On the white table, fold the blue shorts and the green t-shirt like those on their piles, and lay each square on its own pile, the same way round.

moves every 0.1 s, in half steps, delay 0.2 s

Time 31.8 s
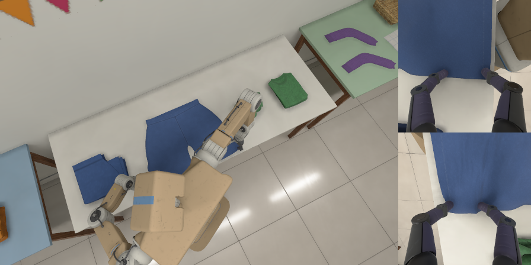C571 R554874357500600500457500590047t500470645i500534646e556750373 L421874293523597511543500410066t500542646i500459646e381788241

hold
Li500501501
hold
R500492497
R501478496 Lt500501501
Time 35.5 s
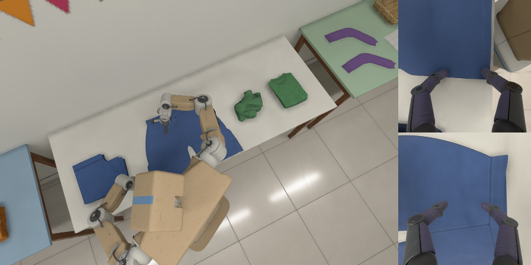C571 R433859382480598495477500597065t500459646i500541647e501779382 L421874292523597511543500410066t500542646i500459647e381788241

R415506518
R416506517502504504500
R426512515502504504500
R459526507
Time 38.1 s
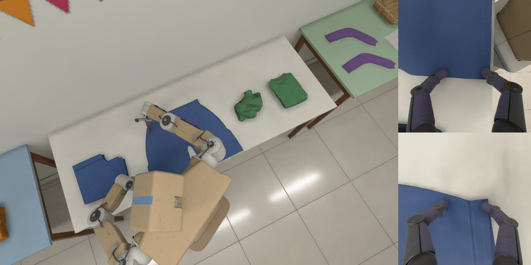C571 R406874389475597496481500598065t500458646i500541647e460780358 L421874292523597511543500410066t500542646i500459646e381788241

hold
R504500493
hold
R507498492
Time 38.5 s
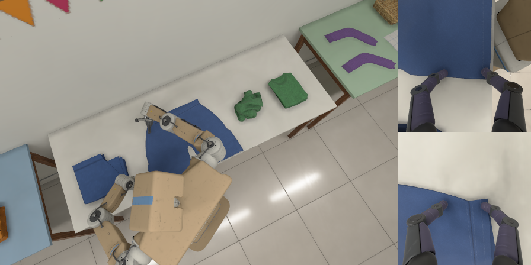C571 R406874389475597496481499598065t500458646i500540646e460780357 L421874292523597511543500410066t500542646i500459646e381788241

hold
hold
Rt500501500i500502501
R505500494
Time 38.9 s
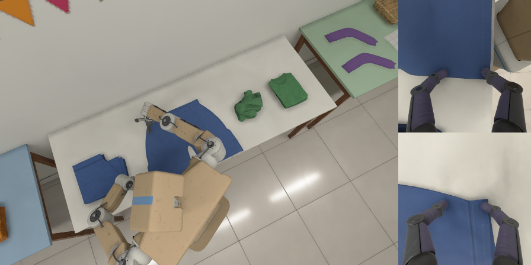C571 R406874389475597496481499598066t500458646i500541646e460780357 L421874292523597511543500410066t500542646i500459646e381788241

hold
R507498492
hold
hold
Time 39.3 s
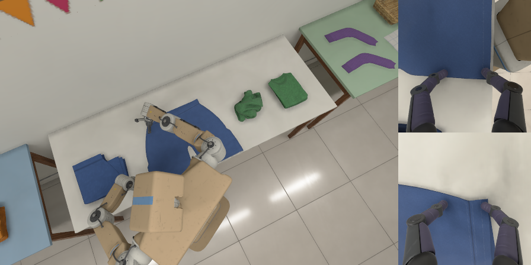C571 R406874389475597496481499598066t500458646i500541646e460780357 L421874292523597511543500410066t500542646i500459646e381788241

hold
Rt500504500i500495500 Lt500496500i500507500
Rt500511499i500484498 Lt500488499i500517498
Rt500518497i500475495 Lt500481497i500528495
Rt500516497i500476495 Lt500481496i500526494
R505498494t500512498i500485498 Lt500487498i500518496
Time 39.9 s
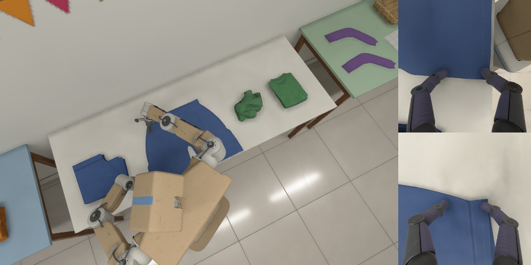C571 R406874389475597496481499598060t500462646i500538646e460780357 L421874292523597511543500410060t500539646i500462646e381788241

Rt500507500i500495501 Lt500493500i500507500
R504496495t500503501i500501503 Lt500497502i500500503
R504498495 L500500497t500499502i500497503
Ri500503502 L501502498
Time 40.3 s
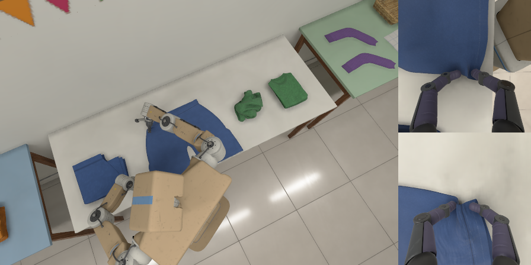C571 R406874389475597495481500598023t500476644i500516643e460781357 L421874292523597511543500410018t500520643i500486642e381788241

Rt500501501 Li500498501
R504500495t500500501i500504502 L500502500t500502501i500497501
Rt500495501i500509502 Lt500508502i500491502
Rt500490501i500515502 Lt500514502i500485502
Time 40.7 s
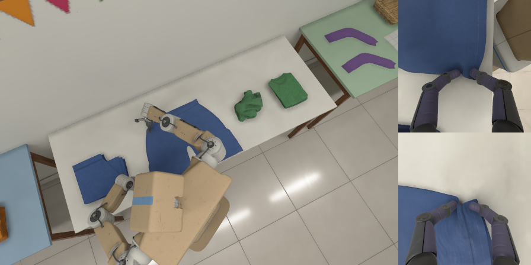C571 R406874389475597495481500598023t500477645i500517644e460781357 L421874292523597511543499410018t500519644i500484645e381788241

Rt500489501i500516502 Lt500515502i500484502
Rt500489501i500516502 Lt500515502i500484501
Rt500491500i500515502 L501502496t500512502i500486501
Rt500493500i500513502 Lt500511502i500488501
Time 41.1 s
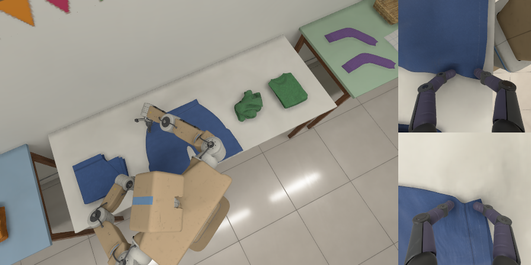C571 R405874389475597495481500598040t500469646i500526645e460780357 L421874293523597511543500410039t500528645i500473646e381788241

R508500494i500512502 Lt500511501i500489501
Ri500511502
Rt500502500i500499501
Rt500508499i500489499 Lt500499500i500503500
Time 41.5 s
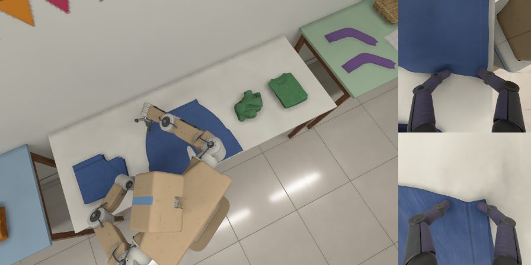C571 R405874389475597496481499598054t500462646i500533645e459780357 L421874292523597511543500410054t500535646i500464646e381788241

Rt500515497i500480496 L501502496t500491499i500513498
Rt500516497i500477495 Lt500485497i500522495
Rt500510498i500486497 Lt500484497i500521495
Rt500504500i500495500 Lt500487498i500516497
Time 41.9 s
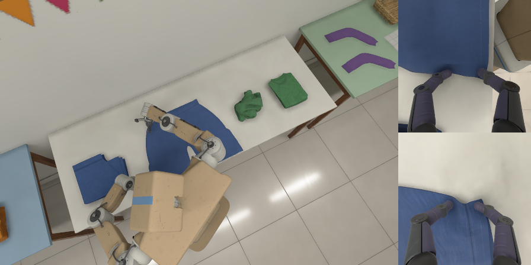C571 R405874389475597496481499598034t500472644i500522644e460780357 L421874292523597511543500410045t500532645i500470646e381788241

Rt500497502i500507503 L501500498t500494500i500505500
Rt500492502i500515504 L501500498t500498501i500500502
Rt500491502i500517504 L501502498t500500502i500497503
Rt500491502i500517503 Lt500501502i500496502
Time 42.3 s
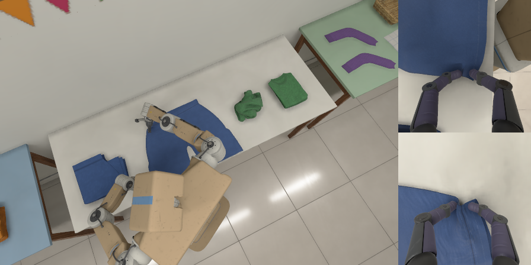C571 R406874389475597495481500598022t500477644i500516643e460781357 L421875292523597511543500410013t500517643i500487642e381788241

Rt500493502i500515503 Lt500502502i500497502
Rt500495501i500514503 L501502498t500502502
Ri500512503 Li500497502
R505502494t500504499i500498500 Lt500503502i500497501
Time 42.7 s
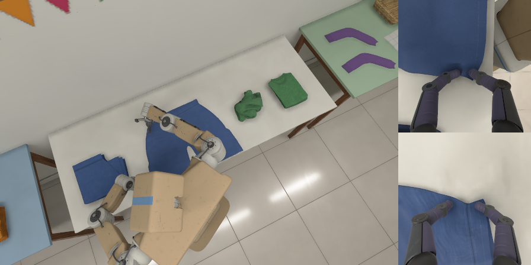C571 R406874389475597496481500598045t500467646i500529645e460780357 L421874292523597511543500410016t500516644i500484645e381788241

Rt500513497i500484497 Lt500507502i500493501
R508500494t500522494i500471491 L501502498t500512502i500489501
Rt500523493i500467488 Lt500513502i500488502
R505498494t500514496i500480494 Lt500513502i500489501
